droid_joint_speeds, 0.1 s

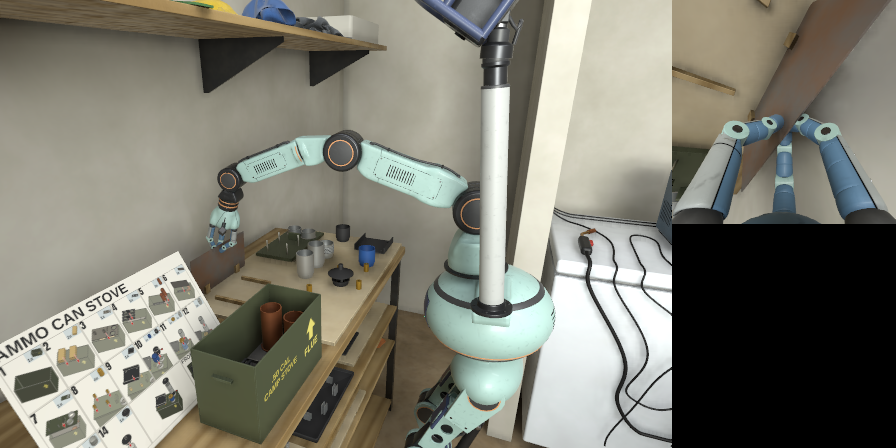R joints -8 58 48 -5 50 10, 743 91 133, 31 -1 -95, 95 0 31, 0, tips 0 -8 146, 5 4 146, -5 4 145. Torso joints 303. Base. Camera -66 1107 659, 35 -87 -34, -93 -37 0

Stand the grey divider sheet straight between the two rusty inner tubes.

[0.00, -0.01, 0.00, 0.00, 0.02, 0.00, 0.74, 0.000, 0.000, 0.000, 0.000, 0.000, 0.000, 0.000, 0.000, 0.000, 0.000, 0.000, 0.000, 0.00]
